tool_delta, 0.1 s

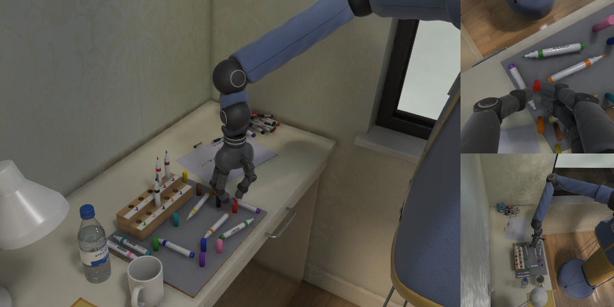R 34 854 1066, 1 100 2, -88 2 -47, 13, tips 0 -18 177, 15 17 178, -15 17 178. Base. Camera 922, 2 56 83, 100 -3 0

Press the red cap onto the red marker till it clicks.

R500499512500500500501t500500500i500501500m500500499 B500500500
